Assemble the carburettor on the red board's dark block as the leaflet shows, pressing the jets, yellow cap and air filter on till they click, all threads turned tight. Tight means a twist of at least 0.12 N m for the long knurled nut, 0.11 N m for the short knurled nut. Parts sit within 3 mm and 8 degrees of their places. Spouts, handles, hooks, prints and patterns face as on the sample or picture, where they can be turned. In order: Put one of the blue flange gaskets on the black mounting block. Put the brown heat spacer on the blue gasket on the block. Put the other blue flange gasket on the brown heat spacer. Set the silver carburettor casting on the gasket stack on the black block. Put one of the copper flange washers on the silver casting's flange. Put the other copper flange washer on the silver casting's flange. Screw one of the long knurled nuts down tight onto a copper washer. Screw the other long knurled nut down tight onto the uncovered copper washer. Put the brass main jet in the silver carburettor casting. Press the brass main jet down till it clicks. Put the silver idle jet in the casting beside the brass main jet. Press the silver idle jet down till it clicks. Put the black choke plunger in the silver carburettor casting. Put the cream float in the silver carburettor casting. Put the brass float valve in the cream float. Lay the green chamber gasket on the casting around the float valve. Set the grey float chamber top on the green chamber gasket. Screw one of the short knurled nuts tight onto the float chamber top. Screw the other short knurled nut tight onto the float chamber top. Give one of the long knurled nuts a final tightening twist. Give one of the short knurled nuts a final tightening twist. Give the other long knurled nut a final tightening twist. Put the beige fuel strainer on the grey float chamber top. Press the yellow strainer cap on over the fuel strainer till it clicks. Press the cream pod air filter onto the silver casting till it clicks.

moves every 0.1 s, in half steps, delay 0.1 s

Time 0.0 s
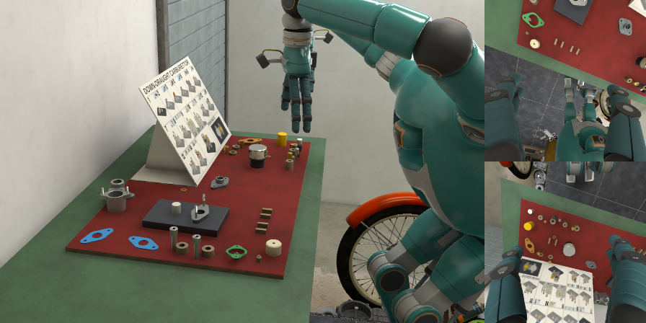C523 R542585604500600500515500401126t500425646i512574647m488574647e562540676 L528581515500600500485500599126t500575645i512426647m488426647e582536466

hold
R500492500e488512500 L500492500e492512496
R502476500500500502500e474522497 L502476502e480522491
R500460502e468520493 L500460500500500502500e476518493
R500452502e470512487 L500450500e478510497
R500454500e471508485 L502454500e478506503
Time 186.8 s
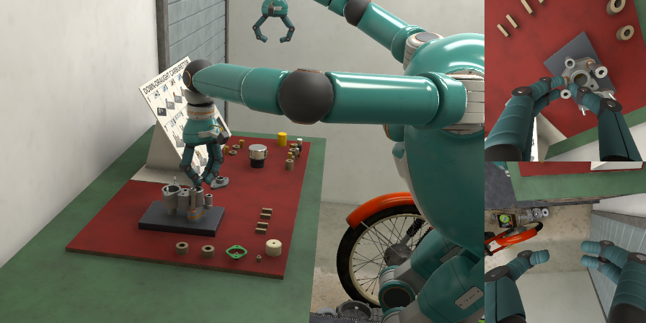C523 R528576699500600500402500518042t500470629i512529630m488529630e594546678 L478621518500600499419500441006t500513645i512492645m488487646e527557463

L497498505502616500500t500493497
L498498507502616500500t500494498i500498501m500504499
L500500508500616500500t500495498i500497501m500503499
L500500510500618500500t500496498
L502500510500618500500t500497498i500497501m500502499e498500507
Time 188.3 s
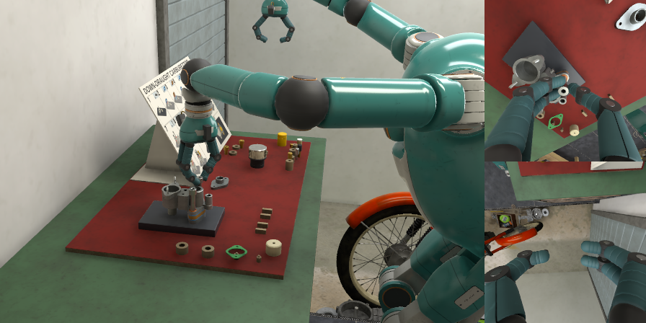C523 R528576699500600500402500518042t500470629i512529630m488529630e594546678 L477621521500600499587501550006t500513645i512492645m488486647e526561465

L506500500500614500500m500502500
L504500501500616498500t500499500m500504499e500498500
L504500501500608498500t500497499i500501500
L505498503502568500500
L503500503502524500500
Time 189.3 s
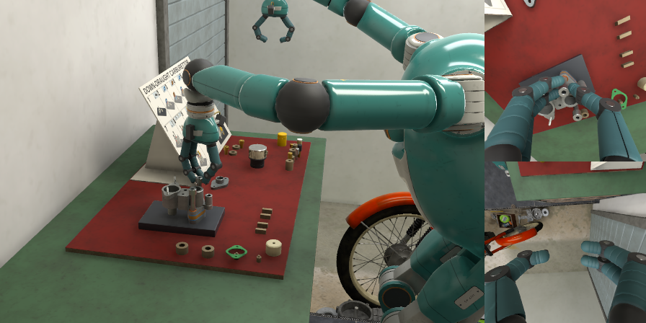C523 R527576699500600500402500518042t500470629i512529630m488529630e594546678 L478621521500600500580500440007t500513645i512490646m488486647e526561464

hold
L500500500500500500500
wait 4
L501500504500498500500t500499500m500501500
L503500505500492500500t500501500m500499500
L503500503500480500500t500502500i500498500m500498500
L501500504500464500500t500503500i500496500m500497500
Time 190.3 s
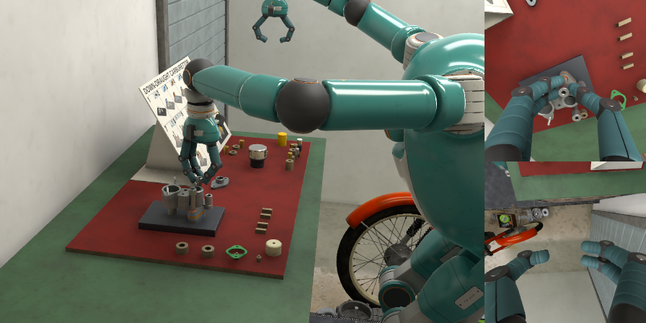C523 R528576699500600500402500518042t500470629i512529630m488529630e594546678 L478621521500600500582500443009t500513645i512490646m488484647e526561464

L499500502500432500500t500504500i500495500m500496500
L496500501500402500500
L494500500500390500500
L494498500500388500500t500502500i500497500m500501500
L496498499500386500500
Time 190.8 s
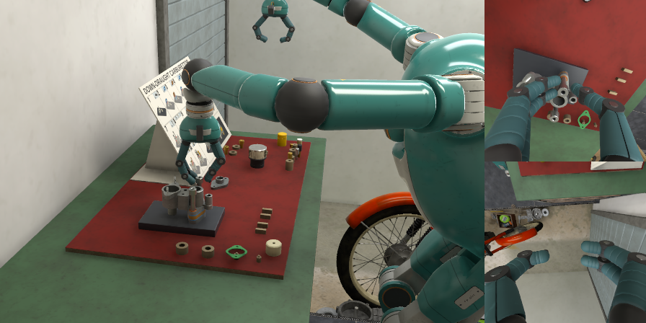C523 R528576699500600500402500518042t500470629i512529630m488529630e594546678 L478621521500600500598500518017t500517645i512485646m488480647e526561465

L497500497500386500500i500497501e499494502
L497500497500386500500t500501500
L497500495500386500500
L497502495500386500500
L499502494500386500500
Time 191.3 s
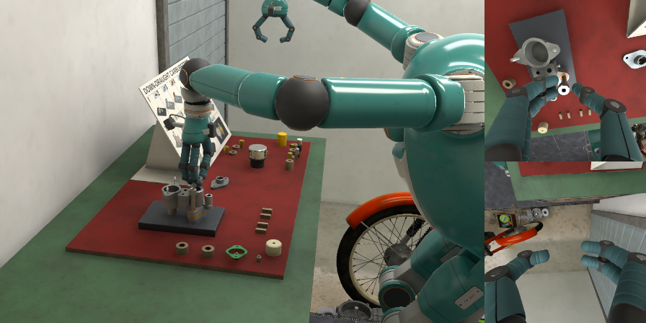C523 R528576699500600500402500518042t500470629i512529630m488529630e594546678 L477621520500600500532500595020t500519645i512482647m488482647e526560465

L501500496500386500500e501490498
L503500495500386500500
L503500497500386500500
L503500497500386500500
L503500497500386500500
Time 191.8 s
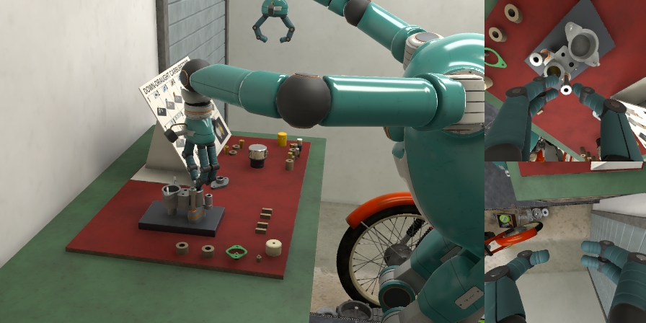C523 R528576699500600500402500518042t500470629i512529630m488529630e594546678 L477621519500600500432500574020t500519645i512482647m488482647e527559464

L503500497500386500500
L504500499500386500500i500499500
L504500499500386500500e500492500
L504500501500386500500
L505500503500386500500
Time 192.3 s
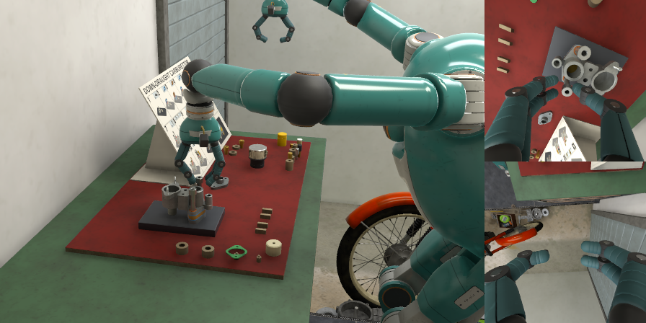C523 R528576699500600500402500518042t500470629i512529630m488529630e594546678 L478621519500600499403500476020t500520645i512481647m488482647e527558463

L505500503500386498500
L503500503500386500500e500490502
L503500503500386500500
L501500504500386500500
L501500504500386500500
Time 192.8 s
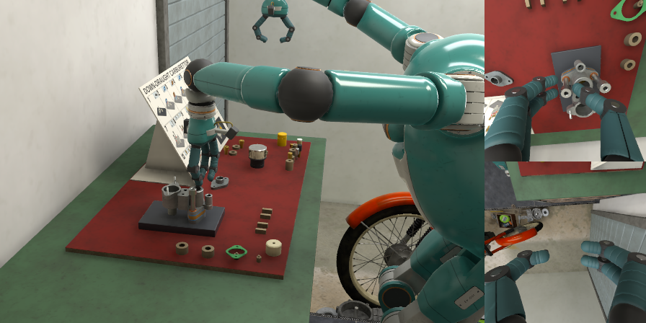C523 R528576699500600500402500518042t500470629i512529630m488529630e594546678 L479621520500600499475499403020t500519645i512481647m488482647e527556464

L500500506500394500500
L499500504500434500500
L500500502500474500500
hold
hold
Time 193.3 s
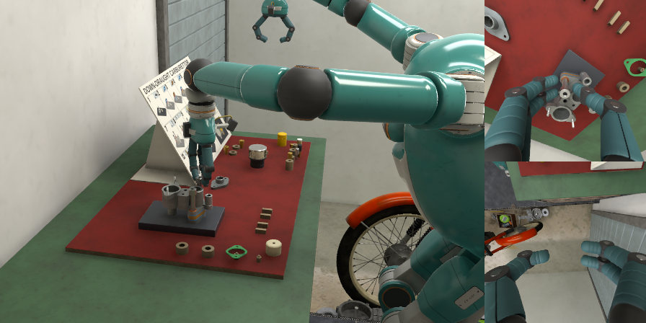C523 R528576699500600500402500518042t500470629i512529630m488529630e594546678 L479621521500600499536499407020t500519645i512481647m488482647e527556465

L500500498500512500500t500496500i500504500m500504500
L500500498500530500500i500505500m500505500
L500500498502560500500t500496500i500505500m500505500
L501500496502590500500t500497499i500503499m500503499e501500496
L500500494500604500500t500490496i500508497m500508497
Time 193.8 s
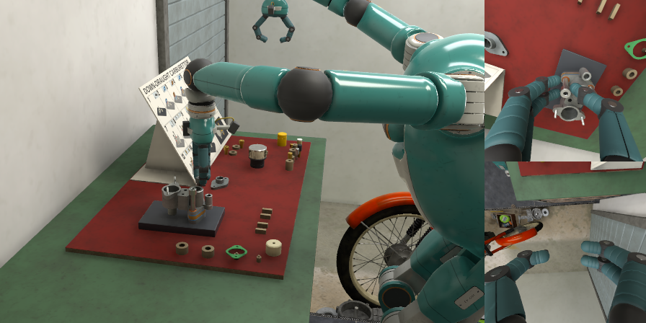C523 R528576699500600500402500518042t500470629i512529630m488529630e594546678 L479621520500600500504500400012t500516645i512486647m488486647e527556464

L499500496500606500500t500487495i500510496m500510496
L497500497500606500500
L498500499500608500500
L496500501500608502500t500492497i500501500
L497500503500608502500t500494498i500498501m500507498
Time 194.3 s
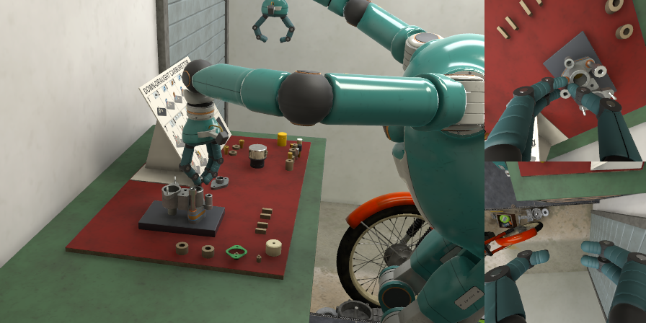C523 R527576699500600500402500518042t500470629i512529630m488529630e594546678 L478621518500600499418500443003t500512644i512495643m488487646e527557463

L497500505500608500500t500495498i500497501m500506498e499500504
L498500507500608500500t500496498i500496501m500505498
L498500507502608500500i500497502m500504499
L500500508502608500500t500496499
L500500510500608500500t500494498i500499501
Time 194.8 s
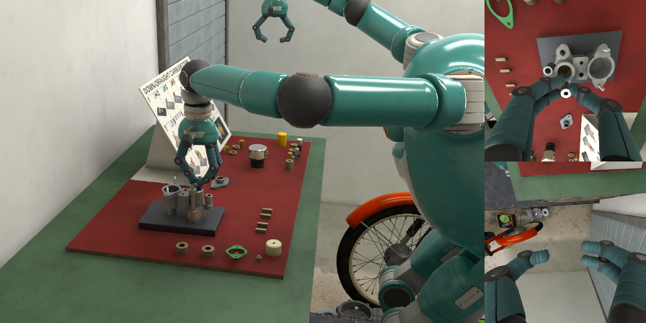C523 R527576699500600500402500518042t500470629i512529630m488529630e594546678 L477621518500600500408500538007t500514645i512491645m488487646e527558463

L502500510500608500500
L504500509500608498500t500495498
L502500500500462500500
hold
hold
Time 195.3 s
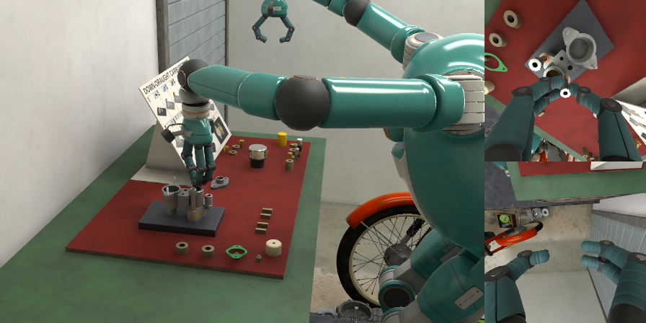C523 R527576699500600500402500518042t500470629i512529630m488529630e594546678 L476621519500600499434500575007t500514645i512491645m488487647e526560464

hold
hold
L502500500500498500500t500498499m500502499
L504500499500494500500t500499500m500501500
L504500499500480500500t500501500i500498500m500499500
L504500499500464498500t500502500i500497500m500497500
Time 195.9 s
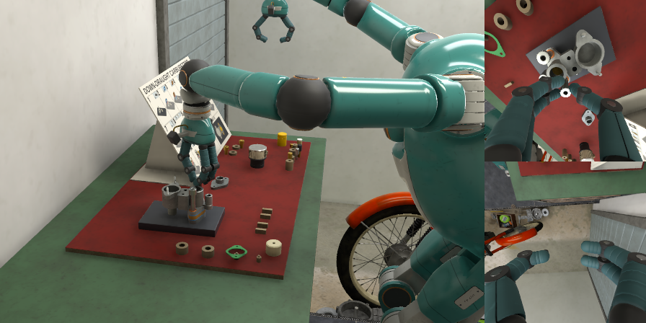C523 R528576699500600500402500518042t500470629i512529630m488529630e594546678 L476621518499600500424500566008t500515645i512491645m488487647e527560464

L506500500500432498500t500503500i500495500m500495500
L508500500500402500500
L508500500500390500500t500502499e503490495
L507500502500388498500e502490500
L505500505500388500500
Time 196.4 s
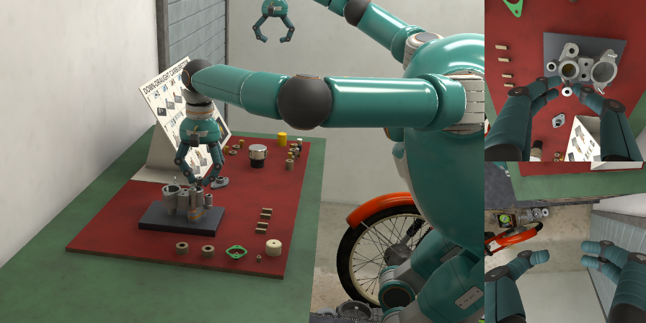C523 R528576699500600500402500518042t500470629i512529630m488529630e594546678 L478621518500600499400500502017t500519645i512486645m488482647e527559463

L503500505500388500500
L503500503502386500500t500499500
L503500503502386500500
L503502503500388498500i500498501
L501502506500396498500t500500501i500497501e500488506
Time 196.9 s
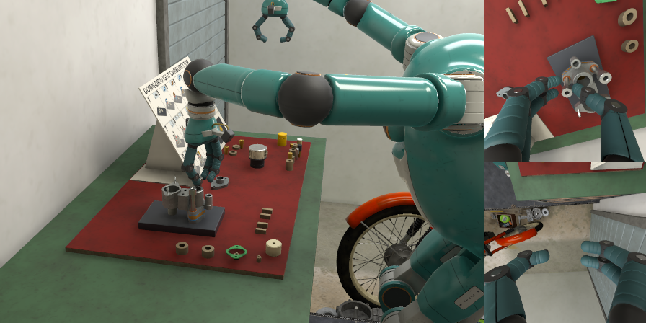C523 R528576699500600500402500518042t500470629i512529630m488529630e594546678 L479621519500600500449500414018t500519645i512486645m488482647e527558463

L501500504500434500500i500496501
L500500500500476500500
hold
hold
Lt500496500i500504500m500505500
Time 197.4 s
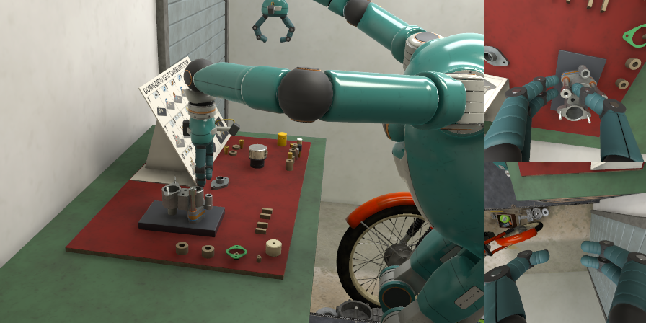C523 R528576699500600500402500518042t500470629i512529630m488529630e594546678 L479621520500600500497500400019t500519645i512482646m488482647e527556464

Lt500495500
Li500505500m500505500
Lt500495500i500505500m500506500
Lt500499500i500504500m500506500
Lt500501500i500505500m500501499
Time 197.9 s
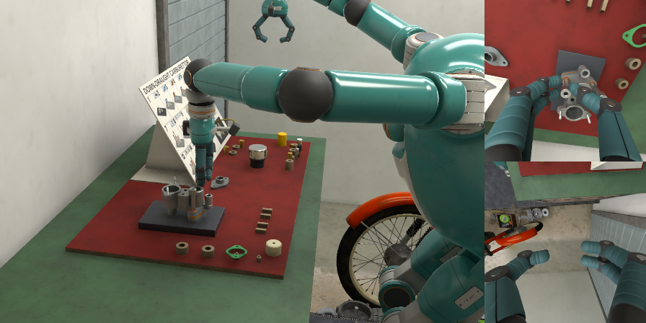C523 R528576699500600500402500518042t500470629i512529630m488529630e594546678 L479621520500600500497500400010t500514646i512487646m488487647e527556464

Lt500501500i500505500m500500499
L500502500i500505500
Li500505500
Lt500495498i500503498m500505498
Lt500486494i500508495m500512495
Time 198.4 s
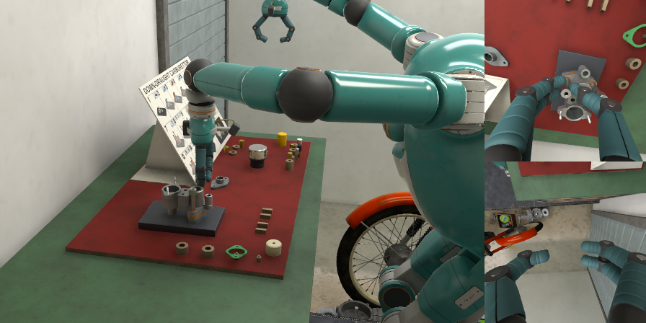C523 R528576699500600500402500518042t500470629i512529630m488529630e594546678 L479621520500600500497500400007t500515646i512494647m488486647e527556464

Lt500477489i500514492m500518492
Lt500477488i500514493m500520491
Lt500481490i500508496m500519492
Lt500479489i500506497m500521491
hold
Li500506497m500522490
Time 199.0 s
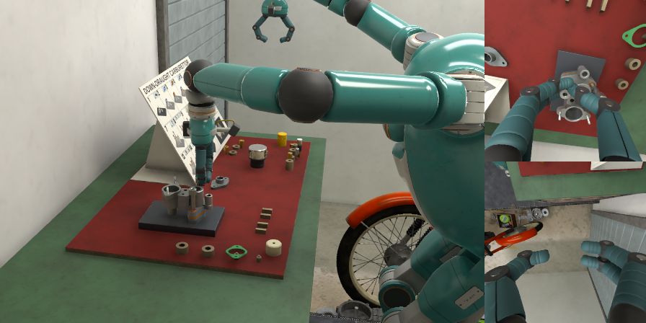C523 R528576699500600500402500518042t500470629i512529630m488529630e594546678 L479621520501600500497500400000t500511644i512504641m488487646e527556464

L499500502500502500500
L499500502500510500500
L499498502500522500500
L499498502500536500500
L499500502500546502500
L498498500500550502500
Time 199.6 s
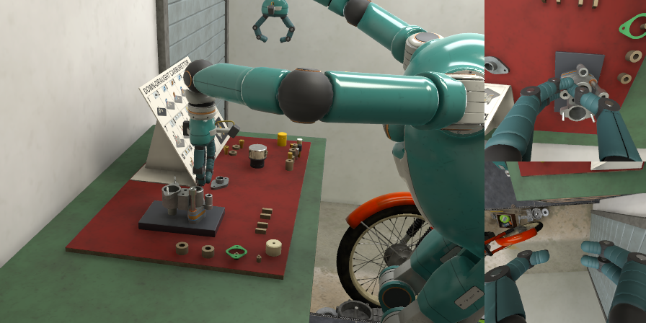C523 R528576699500600500402500518042t500470629i512529630m488529630e594546678 L479621520501600500481500402000t500510644i512504641m488488646e527557464

L496498501500550500500
L497498503500552500500
L497498505500552502500
L497498505502552501500
L495498505502550501500i500506497m500519491
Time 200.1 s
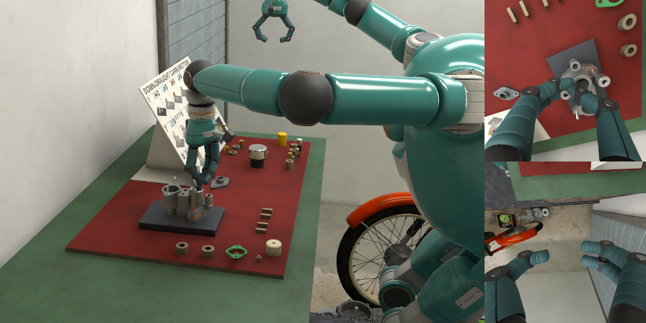C523 R528576699500600500402500518042t500470629i512529630m488529630e594546678 L479622519501600499439500420000t500508643i512505641m488490646e527558463

L496498507500538500500
L496498507500524500500t500480489m500519492
L496498509502520501500
L496496509502518501500
L500500500500500500500i500505497
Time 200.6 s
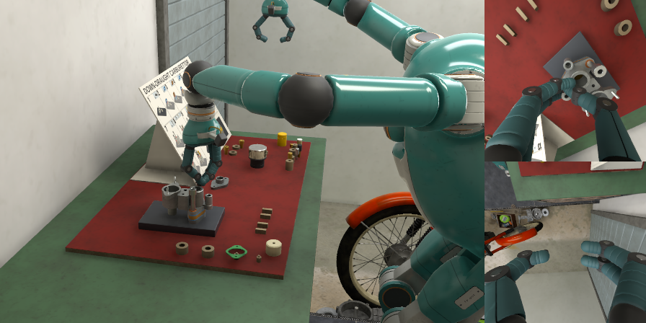C523 R528576699500600500402500518042t500470629i512529630m488529630e594546678 L479622518501600499418500443000t500506643i512507640m488491646e527558463

Lm500519491
L499500502
Li500506497
hold
hold
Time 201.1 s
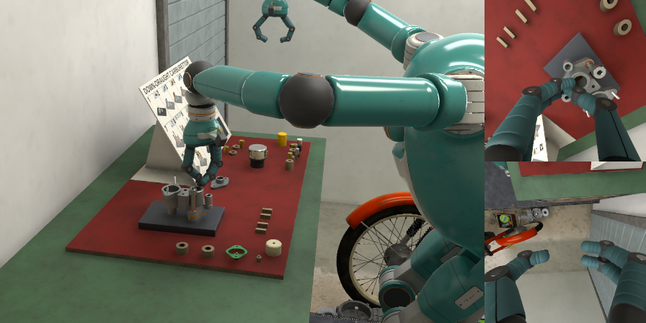C523 R528576699500600500402500518042t500470629i512529630m488529630e594546678 L480622518501600499418501443000t500505642i512506640m488490646e527558462

L498500500500500500500
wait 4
L500500500500500500500
hold
Li500505497
Lt500484490
L498500500t500486491i500503498m500518492
L497500503500496500500t500495496i500493502m500509496
L495500505499488502500t500510501i500479505m500497499
L498500507499476502500t500516503i500477506m500492501
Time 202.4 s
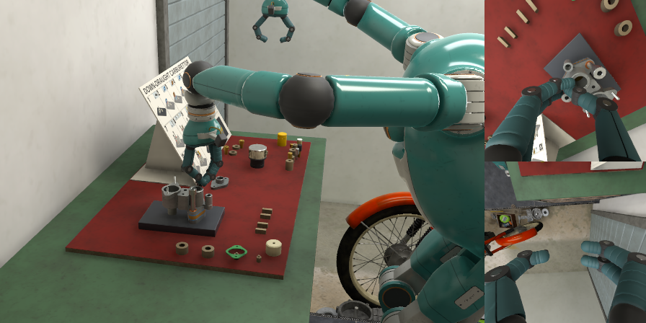C523 R528576699500600500402500518042t500470629i512529630m488529630e594546678 L480622518502600500419501441000t500506642i512505640m488490646e527558462

L498498509500456502500t500516503i500475507m500492501
L497498511500428502500m500493501
L497500511500408500500t500505501i500493501m500497500
L496500509500400500500t500501501
L495500505500414500500t500499500
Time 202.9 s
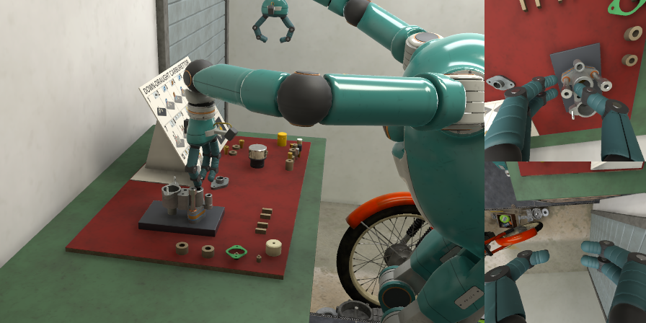C523 R528576699500600500402500518042t500470629i512529630m488529630e594546678 L479621520500600500467500406024t500522645i512480647m488481647e527558464

L499500502500452500500i500501500
hold
Lt500497500
hold
Lt500494500i500505500m500505500
Lt500493499
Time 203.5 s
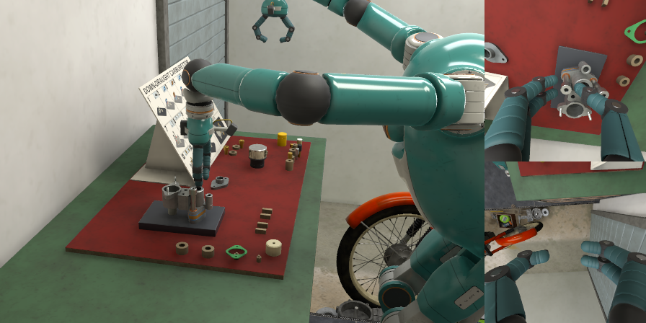C523 R527576699500600500402500518042t500470629i512529630m488529630e594546678 L477621520499600500497500400024t500522646i512481647m488482647e527558465

Lt500493499i500505500m500505500
Lt500492499i500506500m500505500
Li500505500m500505500
Lt500492499i500506500m500505500
L507502504501500498500t500491499i500506500m500506500
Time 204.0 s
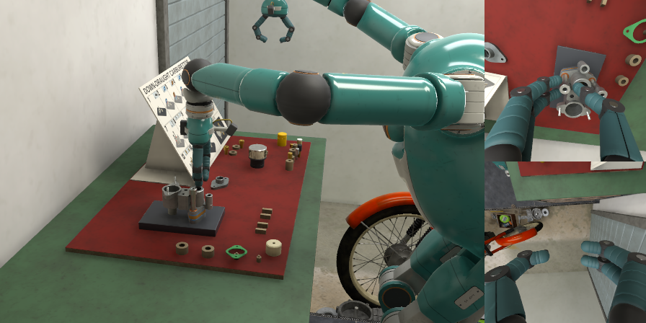C523 R527576699500600500402500518042t500470629i512529630m488529630e594546678 L477621520499600499497499400015t500520647i512488647m488488647e527558465

Lt500490498i500506499m500500499
Lt500489498i500501499m500500499
Lt500488497i500500499
hold
Lt500488497
Lt500488497
hold
Lt500487497
L510504506501504498500t500490496i500503499m500503499
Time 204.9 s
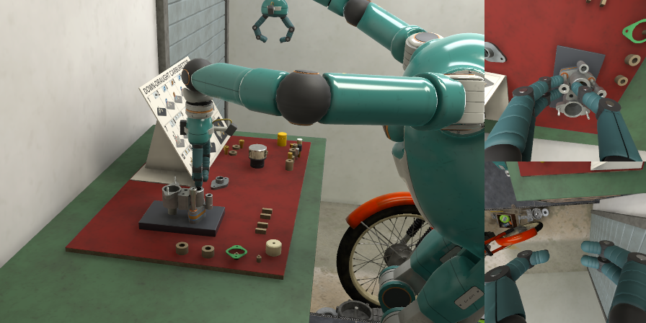C523 R527576699500600500402500518042t500470629i512529630m488529630e594546678 L477621520499600499497499400012t500518648i512489647m488488647e527558465

L510504506501514498500t500482492i500509496m500509496
L508504506501528498500t500473486i500516492m500516493
L507502504501540498500t500466481i500522489m500521490
L507502504501548498500
L507500504502550500500
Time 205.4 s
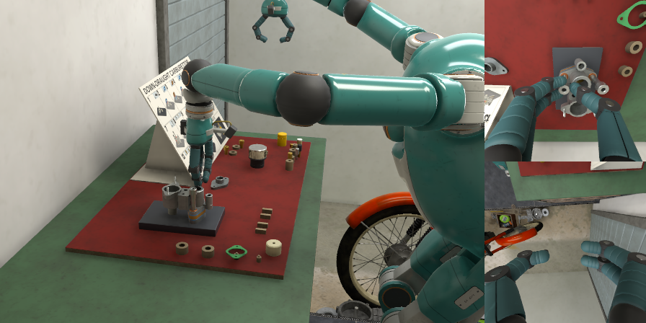C523 R527576699500600500402500518042t500470629i512529630m488529630e594546678 L477621520499600499475499403005t500515647i512495645m488490646e527558465

L500500500500496500500i500514492
Li500504498
hold
hold
hold
L500500500500500500500
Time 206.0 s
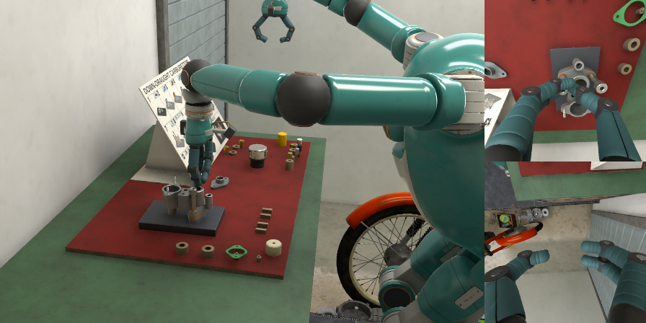C523 R528576699500600500402500518042t500470629i512529630m488529630e594546678 L477621519500600498475498403000t500513646i512506639m488487647e526558465

hold
Lt500471483m500524489
hold
Lt500472484m500523490
L502500501t500486494i500502499m500511496
L503498503502500501500t500501500i500499500m500500501
L503498505502498501500t500502500i500498500m500499500
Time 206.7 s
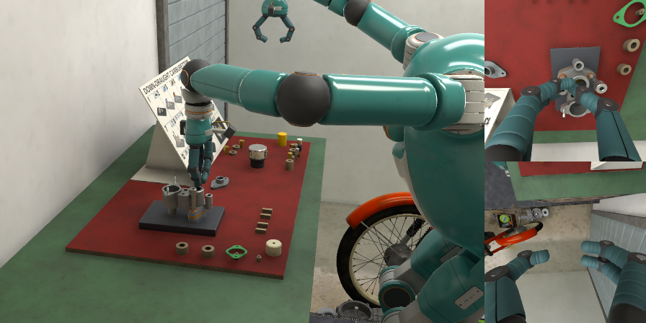C523 R528576699500600500402500518042t500470629i512529630m488529630e594546678 L477621519500600498476498403000t500513646i512506639m488487647e526558465

L503498503500496500500t500503500i500497501m500497500
L502500501500492500500t500503500i500495501m500496500
L502500500500490500500t500506499i500485504m500492500
L500500498500492500500i500479506m500496500
Lt500503499i500476507m500499500
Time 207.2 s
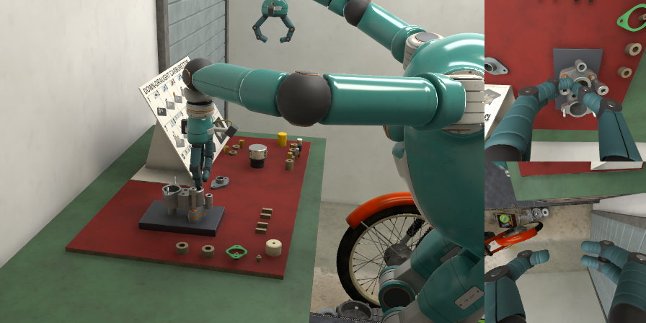C523 R528576699500600500402500518042t500470629i512529630m488529630e594546678 L478621520500600499481499402008t500518647i512502640m488483647e527558464

Lt500500499i500478505
L500500500i500492502
Li500500501
L500500500502500500500t500499500i500504500
L500500500504500499500
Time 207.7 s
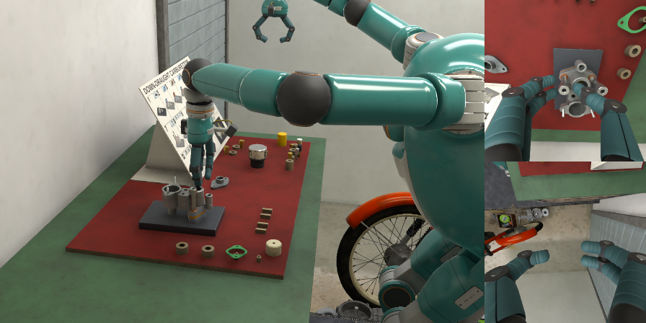C523 R528576699500600500402500518042t500470629i512529630m488529630e594546678 L478621520500600499483499402023t500520645i512478647m488482647e527558464

hold
hold
hold
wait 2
L500500498500512500500t500495500i500505500m500505500
L500500498500528500500
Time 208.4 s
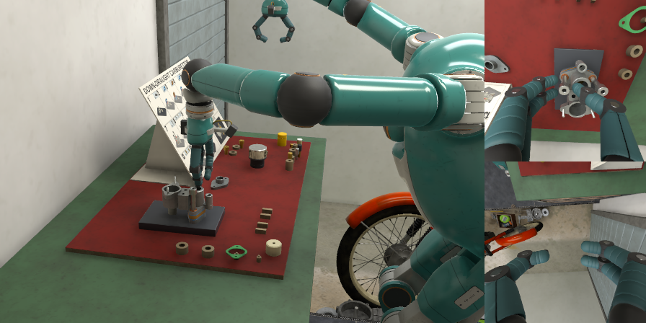C523 R528576699500600500402500518042t500470629i512529630m488529630e594546678 L478621520500600500483500401020t500519646i512481647m488482647e527558464

L500500498500564502500i500505500
L498500499500598502500t500494498i500505498m500506498
L497500497500612500500t500488495i500509496m500510496
L497500497500616500500t500499500i500501500m500501499
L497500497500618500500t500502501
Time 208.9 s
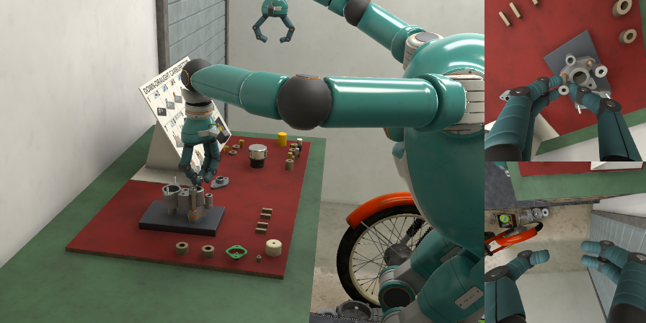C523 R528576699500600500402500518042t500470629i512529630m488529630e594546678 L477621519500600501425500433007t500513645i512489645m488487647e527560463

L498500499500618502500
L498500499499618502500i500498501m500501500
L497500497499616502500e497496505
L497500495498616500500
L494500493499618502500m500498501
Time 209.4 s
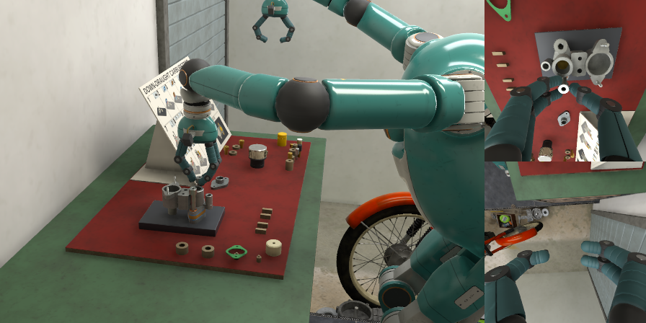C523 R528576699500600500402500518042t500470629i512529630m488529630e594546678 L476621520500600501407500536009t500514646i512487647m488489646e526561465

L495500495500616502500
L495500495499616502500m500497501
L493500496499618502500m500495501
L491500496500612502500
L491500496500590502500m500492502
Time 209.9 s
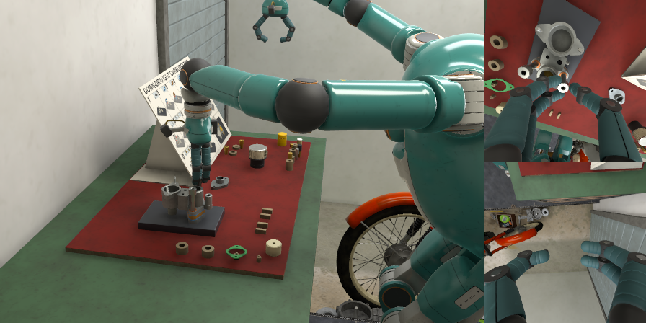C523 R528576699499600500402499518042t500470629i512529630m488529630e594546678 L477621521501600500490500600008t500514646i512486647m488492645e526562465

L491498498500562502500m500491503
L489498499500534502500m500489504
L489498499i500503499m500487504
L498502500500496500500m500486504
Lm500485504
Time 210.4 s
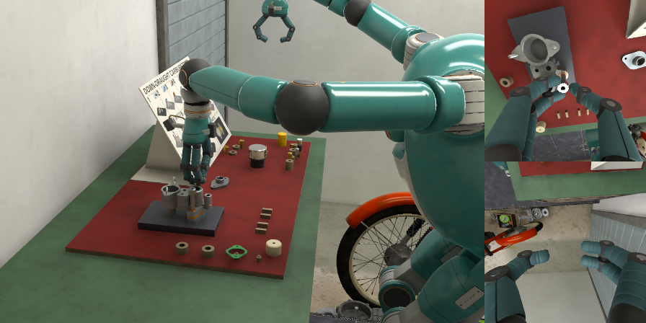C523 R528576699499600500402499518042t500470629i512529630m488529630e594546678 L477621521501600501540499592008t500514646i512485647m488493645e526563465

L498500499i500504499m500484504
hold
Lm500498501
Lt500505500i500496499m500494500
L500498498i500495499m500494500
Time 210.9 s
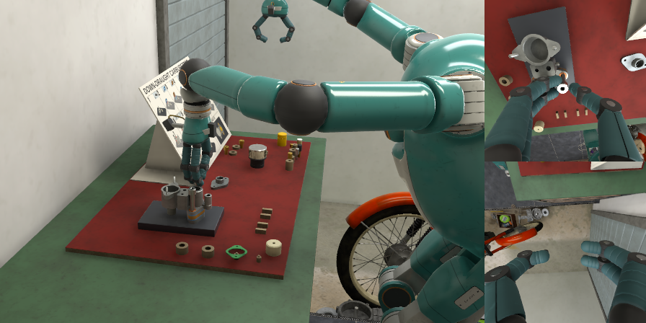C523 R528576699500600500402500518042t500470629i512529630m488529630e594546678 L477621521501600501537499593012t500514646i512487647m488482648e526562465

L498496499500502500500i500494499
L494496500500512502500i500496500m500497500
L492498500499518502500i500498501m500503499
L494500500499512502500i500500501m500504499
L498502500
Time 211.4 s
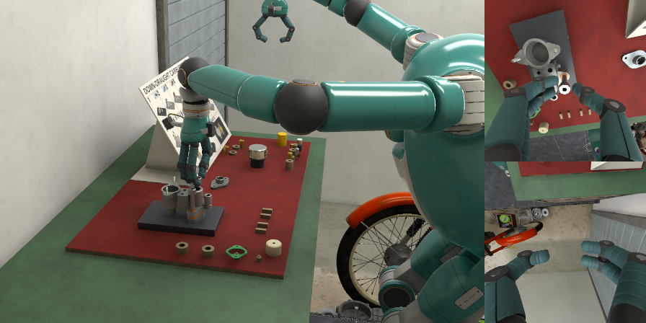C523 R528576699500600500402500518042t500470629i512529630m488529630e594546678 L476620520500600500544500590022t500519646i512481646m488478647e526562466

Lm500502500
hold
Lm500501500
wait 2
L502500500500526500500t500495500i500505500m500505500
L502500501500546500500
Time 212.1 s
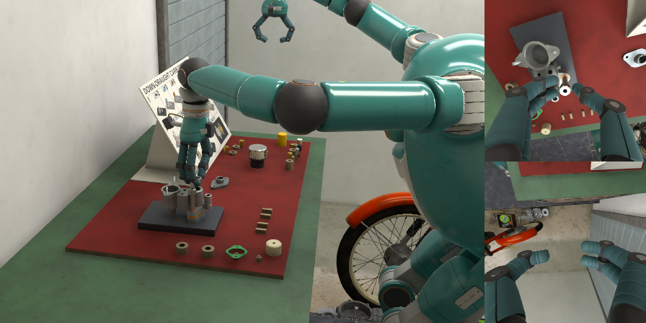C523 R528576699500600500402500518042t500470629i512529630m488529630e594546678 L476621521500600500545500589020t500519646i512482647m488481647e526562466

L502500500500534500500t500495500i500506500m500505500
L500500500t500495500i500506500m500506500
L500500500500502500500t500499500i500506500m500506500
Li500506500m500501500
L500502500500502500500i500506499
